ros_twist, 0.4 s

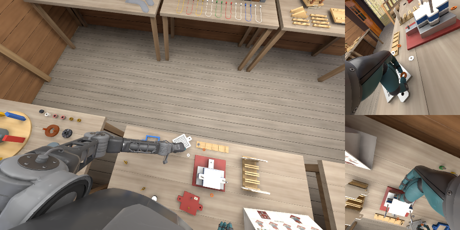R 41 -379 207, 87 2 -49, -49 0 -87, 15, tips 15 31 125, 21 62 125, 4 61 125, -12 62 122. L 285 10 30, 1 1 -100, -57 82 0, 7, tips 18 -31 106, 18 -61 109, 6 -44 65, -10 -42 57. Base. Camera 208 24 994, 30 15 -94, 44 -90 0

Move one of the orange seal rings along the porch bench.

right_twist: {linear: {x: 0.000, y: 0.000, z: 0.000}, angular: {x: 0.00, y: 0.00, z: 0.00}}
right_gripper: {position: 0.015}
right_thumb: {thumb_x: 0.000, thumb_y: 0.000, thumb_z: 0.000}
right_index: {index_x: 0.000, index_y: 0.000, index_z: 0.000}
right_middle: {middle_x: 0.000, middle_y: 0.000, middle_z: 0.000}
right_ring: {ring_x: 0.000, ring_y: 0.000, ring_z: 0.000}
left_twist: {linear: {x: -0.108, y: -0.077, z: -0.030}, angular: {x: 0.00, y: 0.00, z: -0.64}}
left_gripper: {position: 0.000}
left_thumb: {thumb_x: 0.000, thumb_y: 0.000, thumb_z: 0.000}
left_index: {index_x: 0.000, index_y: 0.000, index_z: 0.000}
left_middle: {middle_x: 0.000, middle_y: 0.000, middle_z: 0.000}
left_ring: {ring_x: 0.000, ring_y: 0.000, ring_z: 0.000}
cmd_vel: {linear: {x: 0.000, y: 0.000}, angular: {z: 0.000}}
